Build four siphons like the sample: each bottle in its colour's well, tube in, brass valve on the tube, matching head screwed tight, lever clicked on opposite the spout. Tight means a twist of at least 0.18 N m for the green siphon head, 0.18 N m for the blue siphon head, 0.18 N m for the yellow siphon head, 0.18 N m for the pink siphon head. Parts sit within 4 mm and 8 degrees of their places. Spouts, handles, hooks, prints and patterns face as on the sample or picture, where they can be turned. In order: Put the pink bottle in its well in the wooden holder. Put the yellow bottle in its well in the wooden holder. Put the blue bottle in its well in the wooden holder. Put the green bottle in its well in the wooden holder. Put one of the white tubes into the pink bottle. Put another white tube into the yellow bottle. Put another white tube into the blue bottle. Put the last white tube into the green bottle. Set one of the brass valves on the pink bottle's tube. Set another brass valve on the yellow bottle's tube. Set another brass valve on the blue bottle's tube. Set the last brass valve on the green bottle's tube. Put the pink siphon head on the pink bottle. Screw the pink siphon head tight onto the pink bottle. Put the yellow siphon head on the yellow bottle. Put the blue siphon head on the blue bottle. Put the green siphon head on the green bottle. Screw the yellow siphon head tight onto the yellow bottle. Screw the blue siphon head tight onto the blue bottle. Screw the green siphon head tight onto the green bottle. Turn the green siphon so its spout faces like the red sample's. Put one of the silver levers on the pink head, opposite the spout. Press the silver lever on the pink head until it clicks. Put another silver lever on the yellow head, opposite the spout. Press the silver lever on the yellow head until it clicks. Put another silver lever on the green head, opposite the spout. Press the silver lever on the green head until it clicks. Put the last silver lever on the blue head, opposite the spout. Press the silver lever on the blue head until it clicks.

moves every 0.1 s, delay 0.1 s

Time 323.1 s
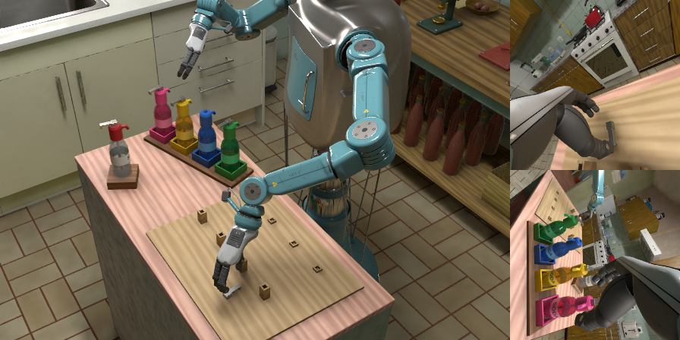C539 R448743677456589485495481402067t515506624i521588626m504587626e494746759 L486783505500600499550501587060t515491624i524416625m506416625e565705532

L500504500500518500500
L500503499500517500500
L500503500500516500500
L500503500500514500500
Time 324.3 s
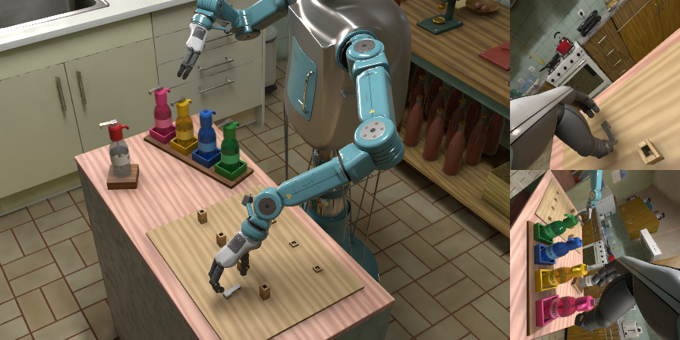C539 R448743677456589485495481402067t515506624i521588626m504587626e494746759 L486785505500600499579500562057t515489624i524417625m506417625e569705532

L500496500500482500500t500499500i500501500m500501500
L499496500500482501500t500495499i500502500m500502499
L499496499500482500500t500498500i500503500m500503500
L500497499500482500500t500497500
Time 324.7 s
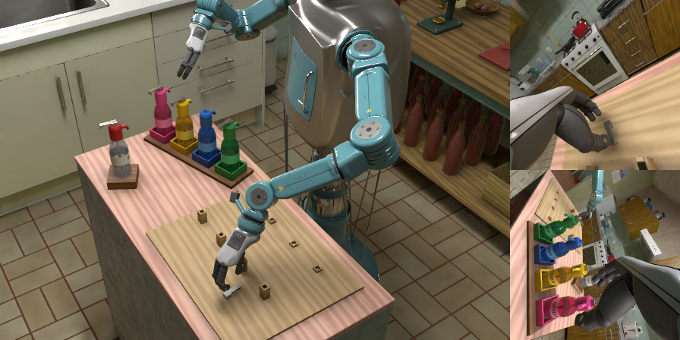C539 R448743677456589485495481402067t515506624i521588626m504587626e493746759 L486784505500600500558500582037t515479624i524427625m506427625e566704532

L500497499500482500500i500501500m500501500
L499497499500482500500t500494499i500502499m500502499
L499497498500482500500t501500500i499500500m500501500
L499497498500482500500t500497500i500502500m500503500e484499502
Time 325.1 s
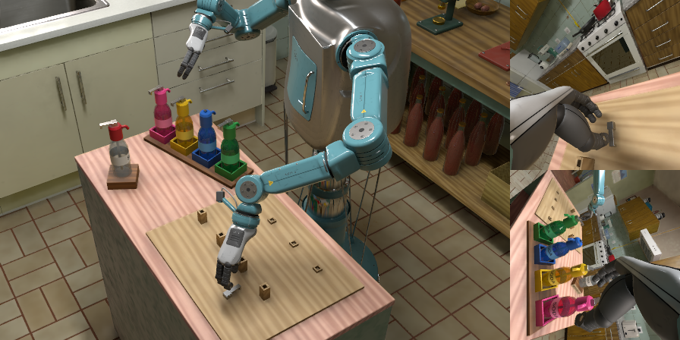C539 R448743677456589485495481402067t515506624i521588626m504587626e493746759 L486782504500600500534500594029t515475624i524431625m506431625e562705532

L499499498500482499500t500495499i500503500m500503499
L498500497500481500500t500501500i501500500m500499500
L498502498500482500500
L499502498500482500500
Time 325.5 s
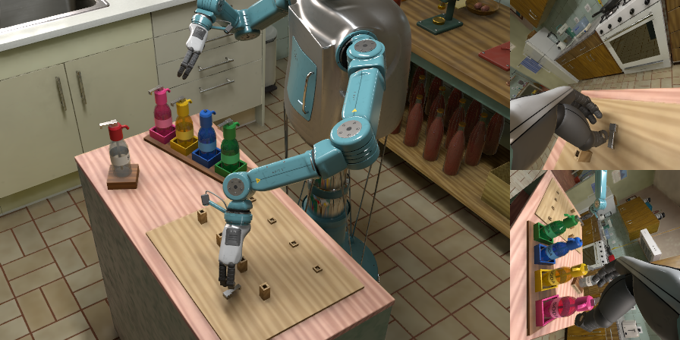C539 R448743677456589485495481402067t515506624i521588626m504587626e493746759 L485782503500600500510500599023t515472624i524433625m506434624e555706534

L500503499500483500500
L500504500499483500500
L499504500500483499500i499500500
L499504500500482499500
